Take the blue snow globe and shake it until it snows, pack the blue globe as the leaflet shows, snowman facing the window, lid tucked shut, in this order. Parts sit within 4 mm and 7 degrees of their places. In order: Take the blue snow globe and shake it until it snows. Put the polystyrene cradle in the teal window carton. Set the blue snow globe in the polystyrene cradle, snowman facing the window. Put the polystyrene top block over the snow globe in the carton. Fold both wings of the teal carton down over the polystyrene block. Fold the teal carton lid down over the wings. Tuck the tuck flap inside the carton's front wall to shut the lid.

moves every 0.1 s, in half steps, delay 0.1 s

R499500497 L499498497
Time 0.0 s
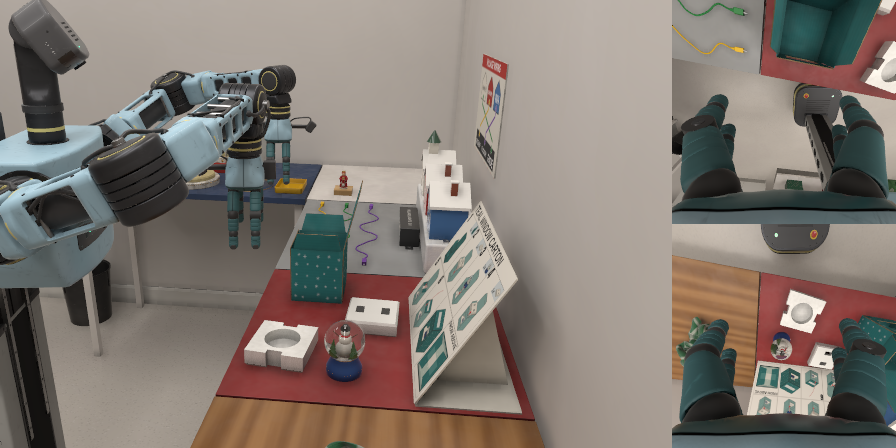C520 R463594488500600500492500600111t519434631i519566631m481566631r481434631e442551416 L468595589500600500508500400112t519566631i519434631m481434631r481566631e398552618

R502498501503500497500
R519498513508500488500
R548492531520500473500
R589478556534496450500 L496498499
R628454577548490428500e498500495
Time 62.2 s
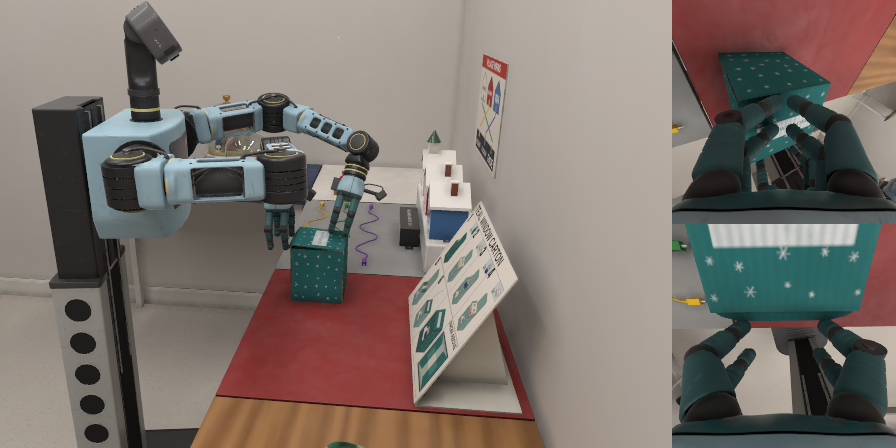C520 R470634579507600499490500401069t518458631i519543631m481542631r481458631e477573504 L506628581473584452505452413003t519511631i519491630m481488632r481510631e459569650

R505484498498500480500 L497502497i500489504
R507486498498500480500
R510486497498500482500
R511490498498500487500i500499499 L494504498501502498500i500488504
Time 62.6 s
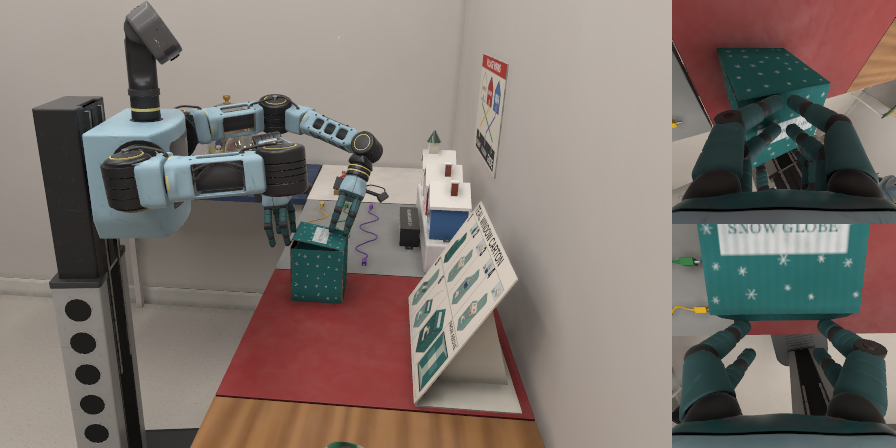C520 R471632579516599499490500401068t518458631i519543631m481542631r481458631e477571505 L506628581470583452506452413003t519511631i519491630m481489631r481510631e460569649

R513494498 L494504498500502494500
R510500497 L492506499500500483500
R507502498i500499500 L490508499497500472500i500487504e477488536
L487510500497500461500e467480548
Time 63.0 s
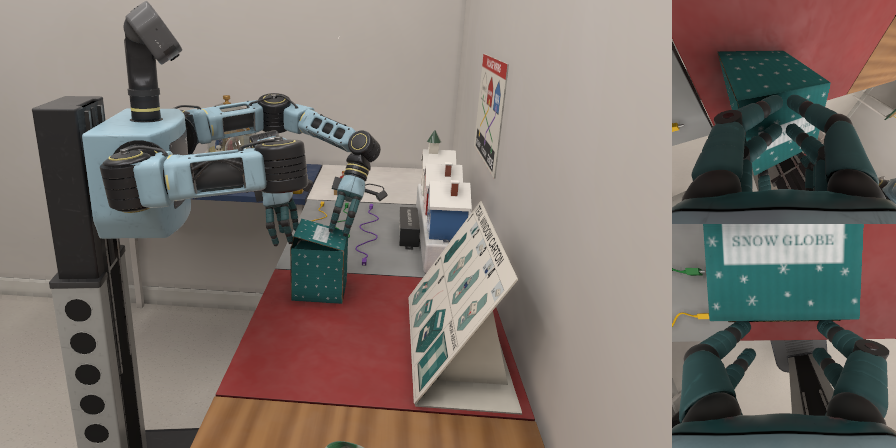C520 R473631579520598498490500401068t518458631i519542630m481542631r481458631e477569505 L506628581476585452502451413003t519511631i519491630m481491630r481510631e458568652

R503500499 L485512499496500456500i500487504e461482552
Rt501500500 L487512500495500458500m500496502
L489510501495500465500i500486504m500495502
R501498498 L492508499498500476500m500493503
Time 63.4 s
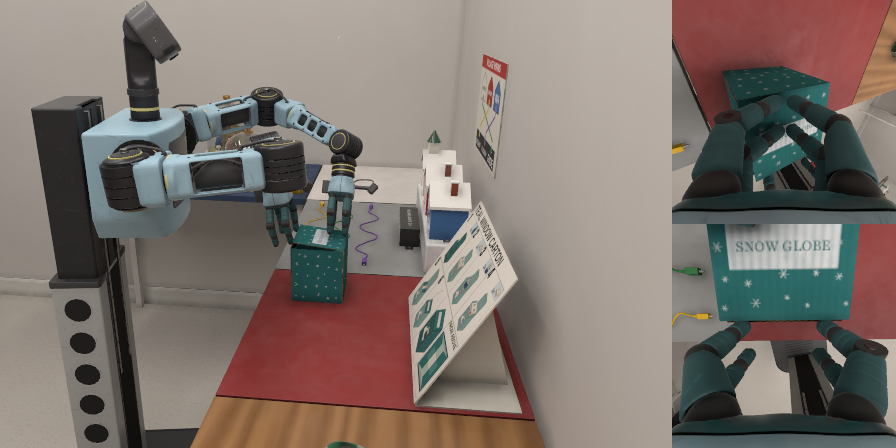C520 R473631579520598498490500400067t518458631i519542631m481542631r481458631e477569505 L505629581494587450492450414004t519511631i519491631m481494629r481510631e453566658

Ri500500501 Li500486504
R498498499 Lm500492503
R498498499 Lm500491503
R496498499i500501500 L498506499501500504500i500487504m500490504
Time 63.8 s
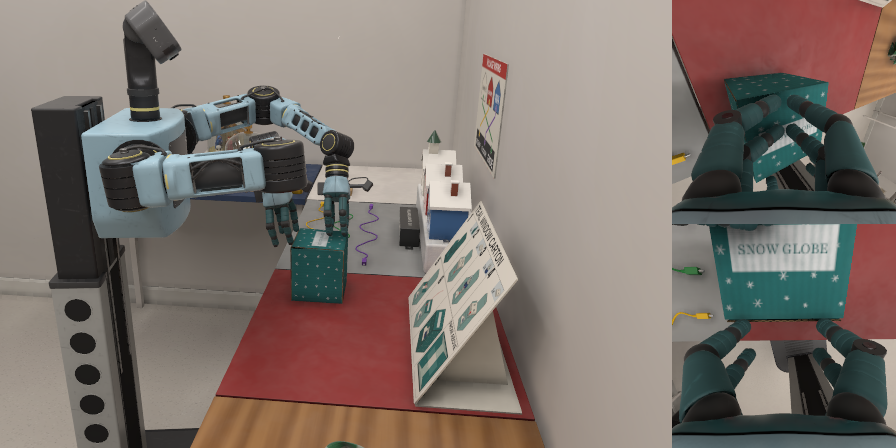C520 R473631579520598498490500401067t519458631i519542631m481542631r481458631e477569506 L504629581501586449488450414005t519511631i519489631m481492630r481510631e450565661

R494498500 L501504498501500509500
R492496499t499500500 L503504499502500513500m500491503
R491494501 L503504499501500515500m500491503
R494494500 L502504501502500511500
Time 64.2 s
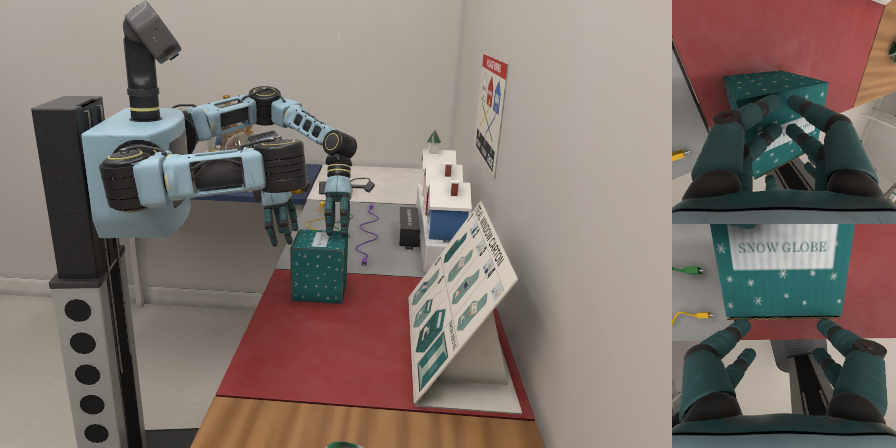C520 R472631579521598498490500401068t519458631i519542631m481542631r481458631e477569506 L504629581497586450490450414005t519511631i519489631m481490631r481510631e451565660

hold
L498506499m500493502
L498506499i500488503
hold
Lm500494502
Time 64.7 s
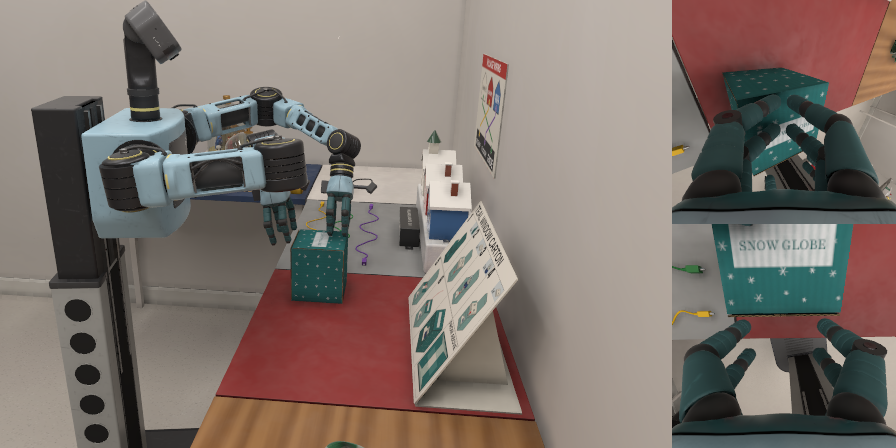C520 R471630579521598498490500401068t518458631i519542631m481542631r481458631e477569506 L505629581494587450492450414005t519511631i519489631m481489632r481510631e453566659

hold
hold
R500500500
Lm500494501
Lm500495501
R500500500 Li500489503
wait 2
R509498499502500507500
R518496496501500515500 Lm500496502
R527496496502500520500
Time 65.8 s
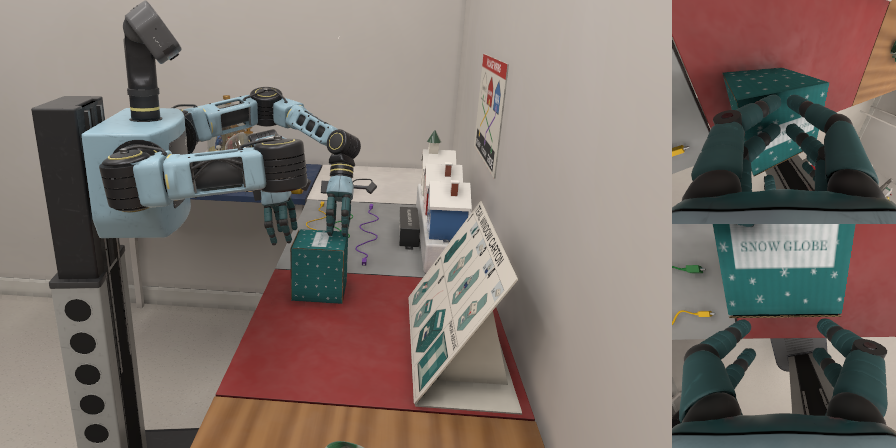C520 R472630579518598498490500401068t518458631i519542631m481542631r481458631e477570505 L505629581494587450492450414005t519511631i519489631m481489631r481510631e453566659

R527500495502500520500
R522506497502500520500
R514508496502500518500
R507508498 Lm500496501
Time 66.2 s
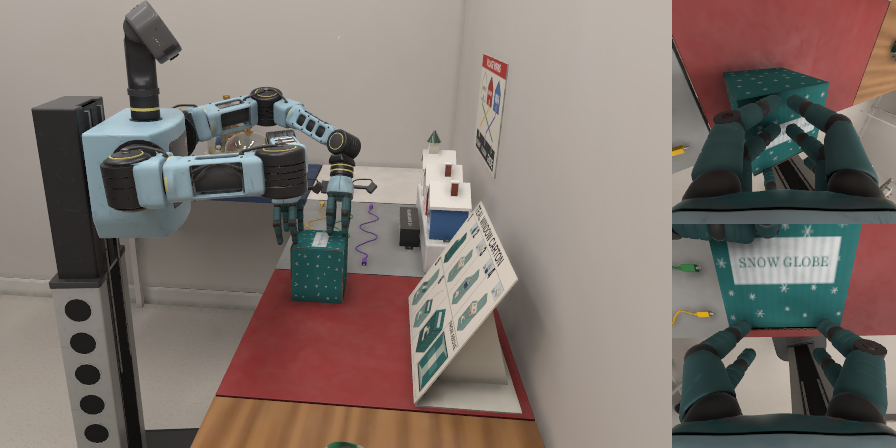C520 R476631579506600499490500401068t518458631i519543631m481542631r481458631e477572503 L505629581494587450492450414005t519511631i519489631m481489631r481510631e453566659

R503504499502500507500
Lm500497501
R501506498
Rt501499500i500499500
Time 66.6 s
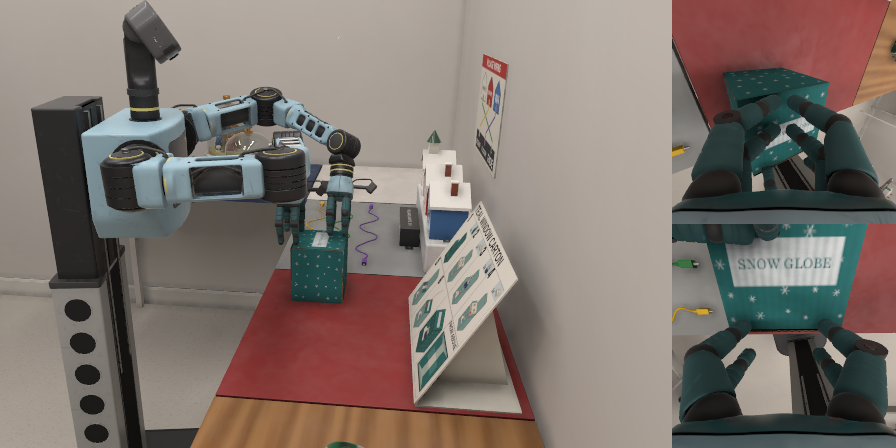C520 R476631579503600500490500400068t518458631i519543631m481542631r481458631e477573503 L505629581494587450492450414005t519511631i519489631m481489631r481510631e453566659

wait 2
R499480497 L499474504t500512500i500476502m500484501r500512500
R498454495 L498442512t500523500i500462499m500470499r500523500
R490428486 L498416537t500520500i500460497m500470498
R477416475 L494406559i500480497m500488499
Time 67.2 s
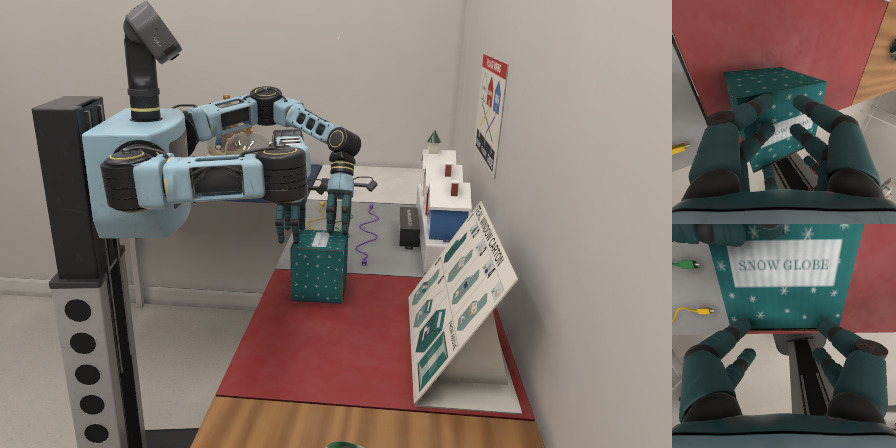C520 R477627578503600500490500400068t519457631i519542631m481542631r481458631e477570502 L505625582494587451492450414044t519526632i519466633m481471632r481524632e451563660

R467414466 L490408577i500504499m500500499e459470534
R464418462 L492412584i500513501m500505500
R468430464 L495422576i500512501m500504500
R474442470 L497436564i500507500
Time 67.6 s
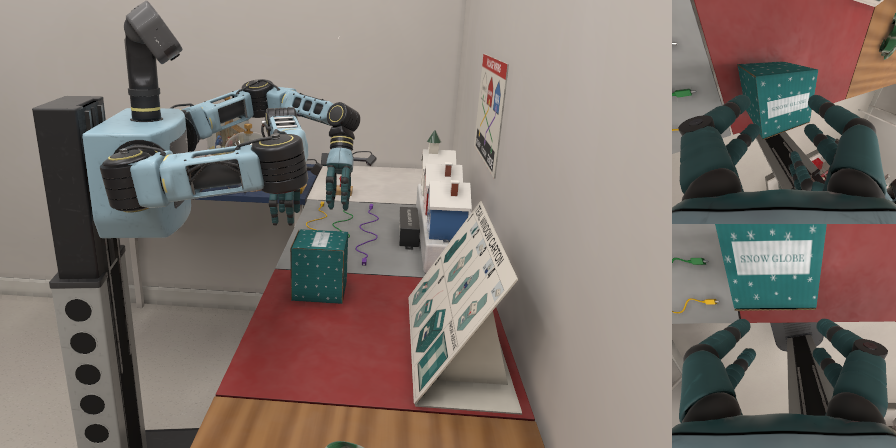C520 R472614574504600501490501401068t519457631i519542631m481542631r481458631e476564497 L504610594494587450492450414055t519533631i519462631m481465631r481533631e444559666

R482464479 L496458541
hold
hold
R497498497
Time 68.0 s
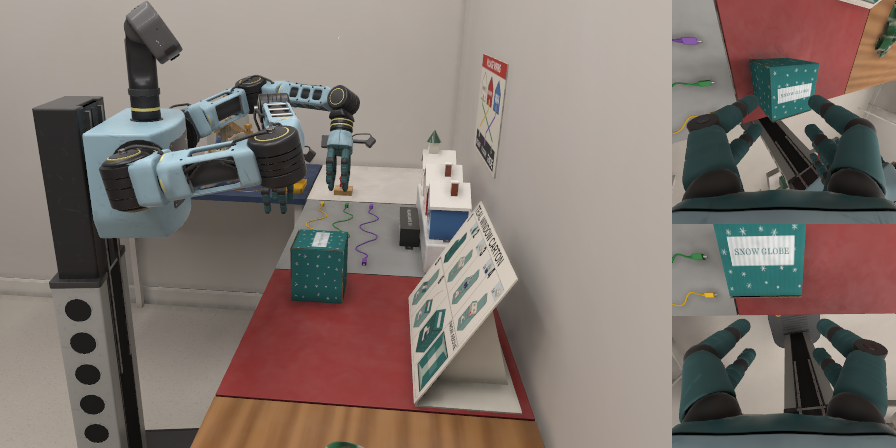C520 R469608571504600500490501401068t519457631i519542631m481542631r481458631e476562495 L504604601494587450492450414050t519533631i519466631m481466631r481533631e442558668

hold
hold
hold
hold
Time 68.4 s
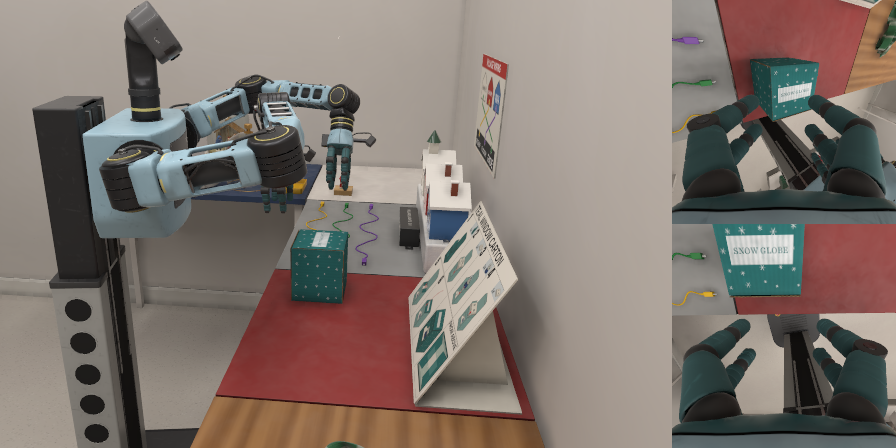C520 R469608571503600500490500401068t519457631i519542631m481542631r481458631e476562495 L504604601494587450492450414050t519533631i519466631m481466631r481533631e442558668

hold
R497498497
hold
hold
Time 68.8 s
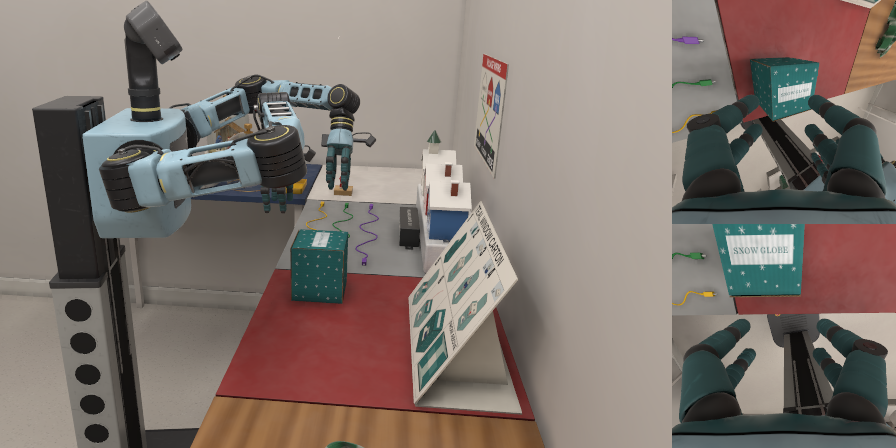C520 R469608571503600500490500401068t519457631i519542631m481542631r481458631e476562495 L504604601494587450492450414050t519533631i519466631m481466631r481533631e442558668

done
